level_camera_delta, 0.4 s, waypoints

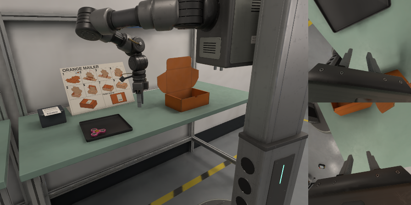R 432 225 1338, 0 100 0, -54 0 84, 41. L -81 328 956, 0 100 0, 13 0 99, 43. Base. Camera 434, -1 32 95, 100 3 0

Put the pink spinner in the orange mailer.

R500499500 L372513417499462500500 B500500500
